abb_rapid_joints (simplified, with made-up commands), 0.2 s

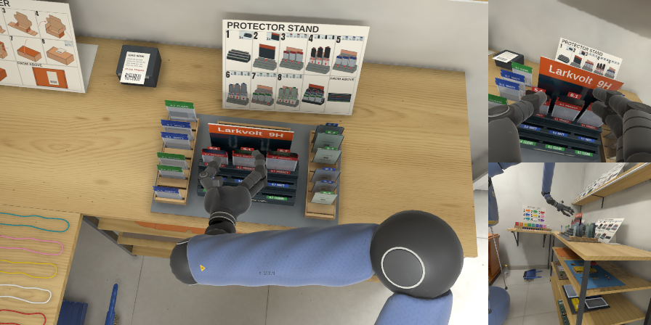R joints 128 10 -130 118 -78 -38 -72, 865 -87 1117, 87 -24 -42, -15 -96 24, 82, tips 0 -53 176, 15 51 178, -15 52 178. Torso joints 644. Base. Camera 447 -66 2200, 36 -3 -93, -10 -100 0
MoveAbsJ [127.6,10.3,-129.6,117.9,-78.4,-38.4,-71.8], v10, fine, tool0;
g_MoveTo 81.8;
Set_thumb [0.0,-53.0,176.3];
Set_index [15.2,51.0,177.9];
Set_middle [-15.2,51.7,178.1];
Set_torso [644.2];
Set_base [0.0,0.0,0.0];

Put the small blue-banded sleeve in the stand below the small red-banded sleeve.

MoveAbsJ [126.0,5.0,-128.2,115.4,-80.3,-36.7,-67.4], v300, fine, tool0;
g_MoveTo 82.1;
Set_thumb [0.0,-53.1,176.2];
Set_index [15.2,50.9,178.2];
Set_middle [-15.2,51.2,178.6];
